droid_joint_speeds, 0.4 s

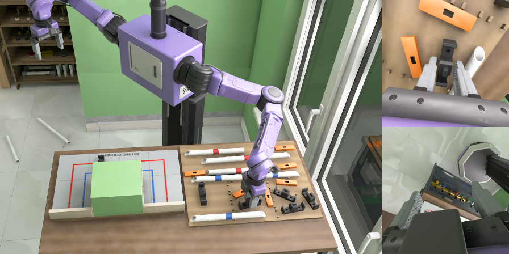R joints 155 66 57 115 74 133 -94, 384 -289 332, 0 0 -100, -100 0 0, 94. L joints 108 130 73 104 -66 -109 -19, 213 648 41, 0 0 -100, 50 87 0, 33. Torso joints 699. Base. Camera 1127 1106 1349, -55 -47 -69, -67 74 4

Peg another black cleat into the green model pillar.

[0.00, 0.00, 0.00, 0.00, 0.00, 0.00, 0.00, 0.00, 0.00, -0.01, -0.01, -0.01, 0.00, 0.01, -0.01, 1.00, 0.000, 0.000, 0.000, 0.000]
